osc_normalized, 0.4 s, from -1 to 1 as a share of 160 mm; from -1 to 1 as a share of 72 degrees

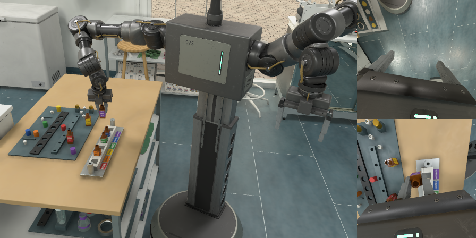R 188 -496 143, -22 -13 -97, -50 87 0, 27. L 436 437 481, 0 0 -100, 0 100 0, 110. Base. Camera 1307 474 990, -77 -37 -52, -46 89 4

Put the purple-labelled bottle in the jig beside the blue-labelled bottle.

[0.016, 0.190, -0.270, 0.002, -0.002, -0.081, 0.67, 0.000, 0.000, 0.000, 0.000, 0.000, 0.000, -1.00, 0.000, 0.000, 0.000]
